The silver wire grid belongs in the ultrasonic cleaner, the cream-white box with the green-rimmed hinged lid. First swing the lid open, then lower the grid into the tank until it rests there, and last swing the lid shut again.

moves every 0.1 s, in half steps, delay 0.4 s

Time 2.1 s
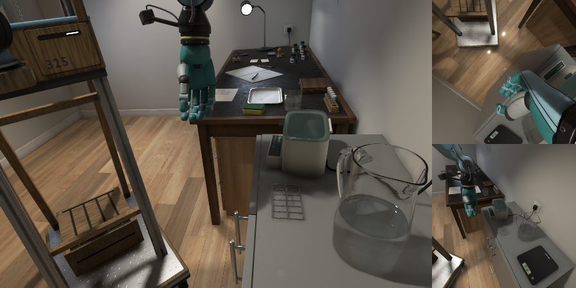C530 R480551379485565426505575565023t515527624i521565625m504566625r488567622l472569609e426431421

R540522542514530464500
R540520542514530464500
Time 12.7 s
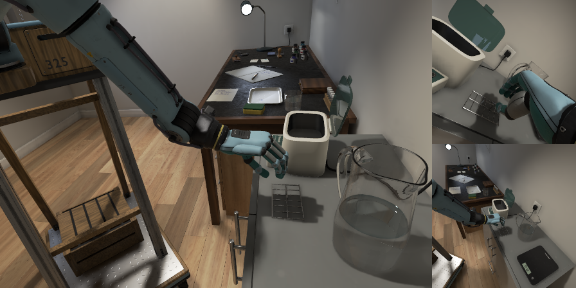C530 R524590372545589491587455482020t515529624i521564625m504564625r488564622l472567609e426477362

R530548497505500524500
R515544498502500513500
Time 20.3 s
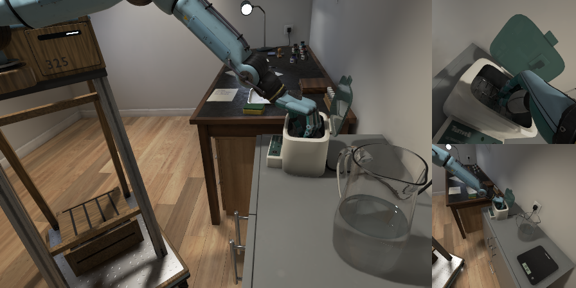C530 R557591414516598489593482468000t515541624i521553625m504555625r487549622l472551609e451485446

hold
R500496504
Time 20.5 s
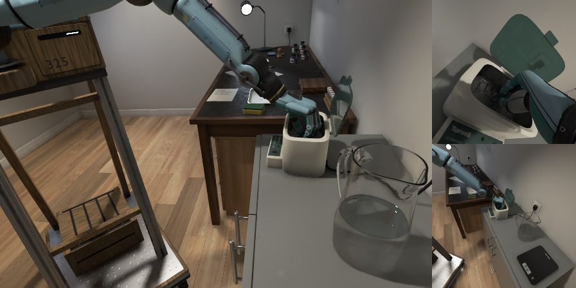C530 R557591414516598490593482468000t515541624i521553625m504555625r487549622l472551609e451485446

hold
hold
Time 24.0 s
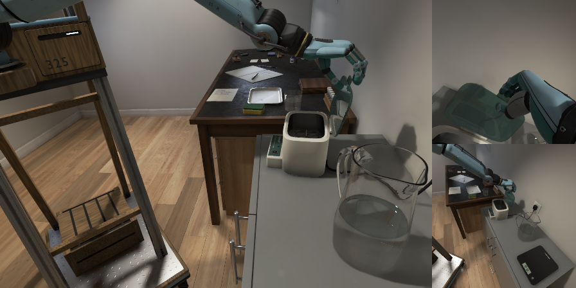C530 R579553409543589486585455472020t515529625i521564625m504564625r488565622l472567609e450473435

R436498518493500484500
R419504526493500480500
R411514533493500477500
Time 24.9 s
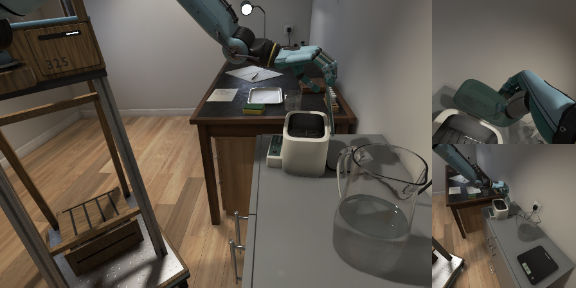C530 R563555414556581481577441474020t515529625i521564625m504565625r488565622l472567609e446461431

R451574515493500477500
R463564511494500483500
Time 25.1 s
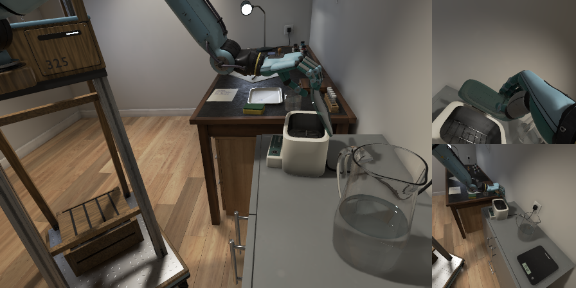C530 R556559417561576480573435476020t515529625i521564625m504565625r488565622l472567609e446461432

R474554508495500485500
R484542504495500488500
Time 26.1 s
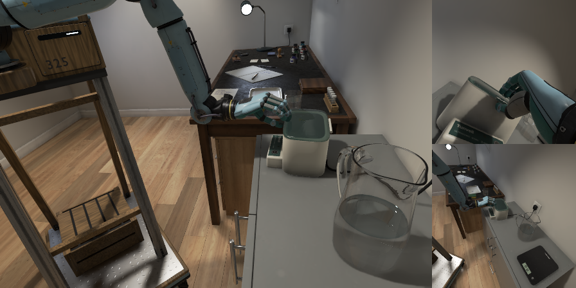C530 R542582421577558475556419482021t515529625i521564625m504565625r488565622l472567609e453486437

R469498509t500495500i500505500m500505501r500505500l500505500
R450494517t500492500i500508500m500508500r500509500l500508500
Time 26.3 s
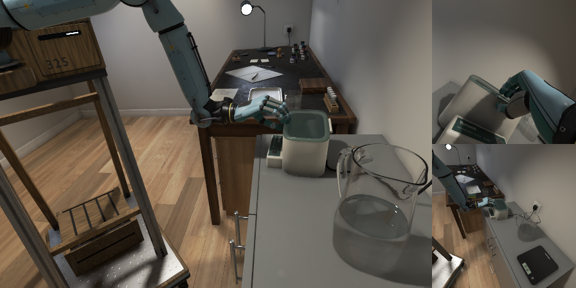C530 R542583421578557474555418482020t515529625i521564625m504565625r488565622l472567609e453488437

R439486520501500505500t500490500i500510500m500510500r500510500l500510500
R439464520505500515500t500489500i500511500m500511500r500511500l501509500e484426516
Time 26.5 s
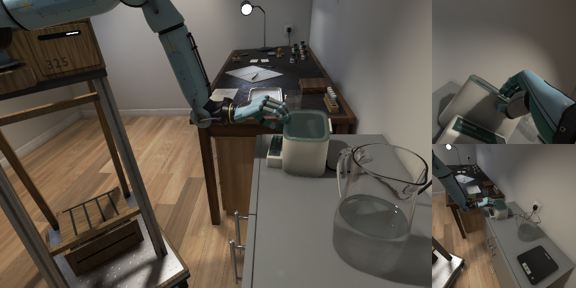C530 R542583421578557474554418482021t515529625i521564625m504565625r488565622l472567609e453488437

R443440517509502524500t500490500i500510500m500510500r500509500l501507500e472386509
R451422515511502532500l500506500
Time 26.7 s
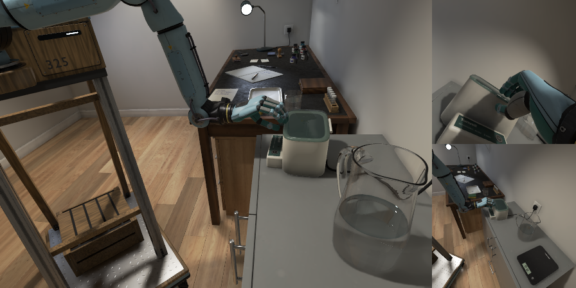C530 R539584422578557474555418482026t515526625i521568625m504568626r488568622l472570609e453487437

R457414514511500537500
R462416513511500537500
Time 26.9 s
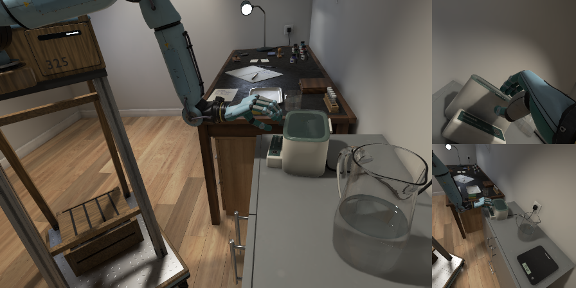C530 R534583424577559475556419482039t515520625i521574625m504574625r488575622l472577609e452485438

R466424510510500534500l500501500
R473438510510500527500
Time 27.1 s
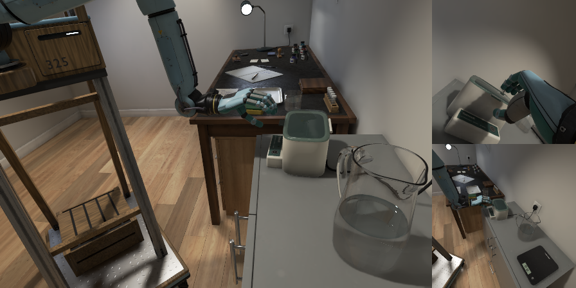C530 R529578425572565476561424479051t515514625i521580625m504580625r488581622l473581609e451477439

R480454507507500520500
R488474505
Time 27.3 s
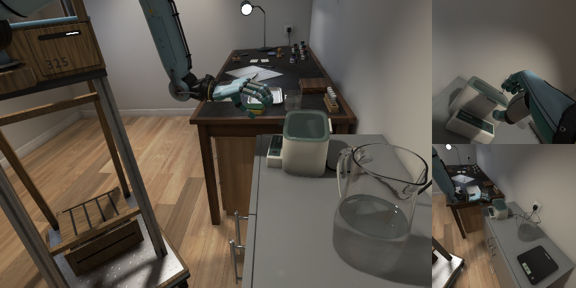C530 R526571426565573478569432477055t515512625i521582625m504582625r488582622l472584609e447464439

hold
hold
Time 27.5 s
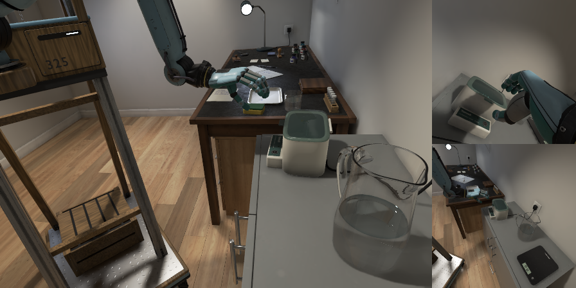C530 R523565427557579481575439475055t515512625i521582625m504582625r488582622l472584609e442453438

hold
hold
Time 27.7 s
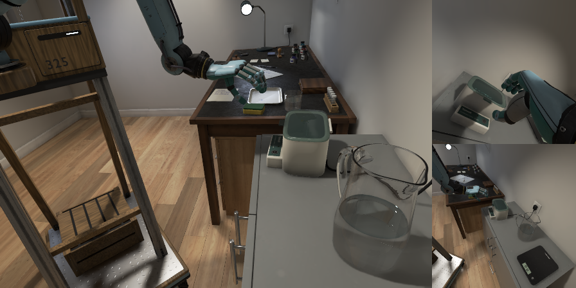C530 R521562428553583482579444474055t515512625i521582625m504582625r488582622l472584609e438447437

hold
hold
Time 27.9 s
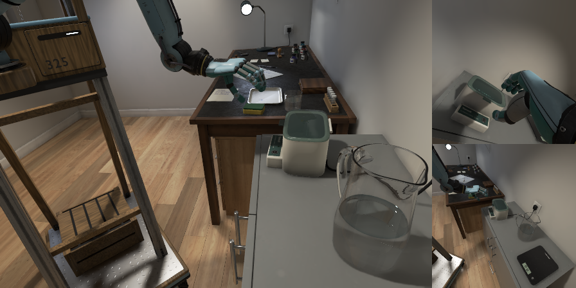C530 R521561428552584482579445474055t515512625i521582625m504582625r488582622l472584609e437445437

hold
hold
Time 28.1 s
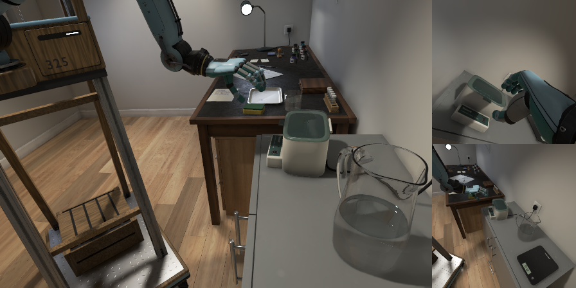C530 R521561428552584482579445474055t515512625i521582625m504582625r488582622l472584609e437445437

hold
hold
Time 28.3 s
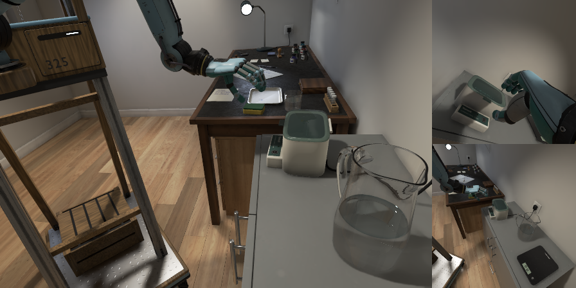C530 R521561428552584482579445474055t515512625i521582625m504582625r488582622l472584609e437445437

hold
hold
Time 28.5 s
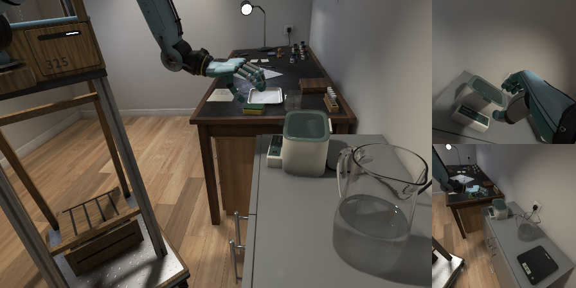C530 R521561428552584482579445474055t515512625i521582625m504582625r488582622l472584609e437445437

hold
hold
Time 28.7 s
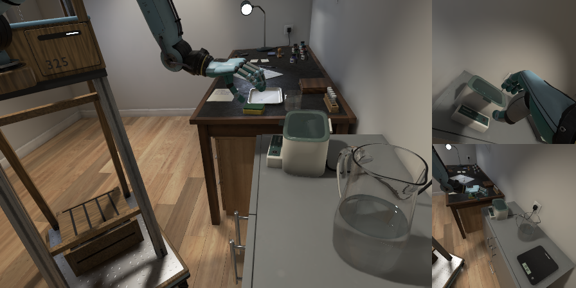C530 R521561428552584482579445474055t515512625i521582625m504582625r488582622l472584609e437445437

done
